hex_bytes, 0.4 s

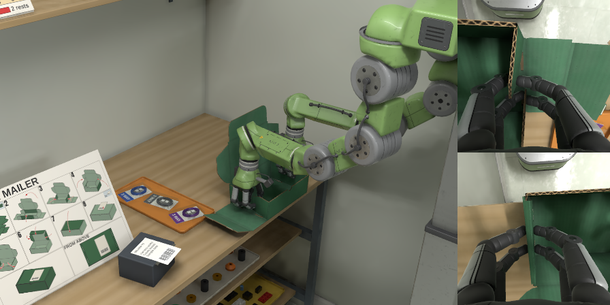R 236 1038 1800, -2 100 1, -65 0 -76, 6, tips 19 -16 143, 18 6 142, -18 7 143, -18 -15 144. L 80 1070 1621, -3 100 -5, -62 -6 -78, 0, tips 19 -19 129, 18 -35 148, -18 -22 147, -18 -7 133. Base. Camera 1091, 1 47 88, 100 -3 0

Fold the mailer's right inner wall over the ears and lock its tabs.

800803808800800800E208017BB80380083B80680083B8068007CD806800801801800800800FFF800800800800800800800800800800800800800800800
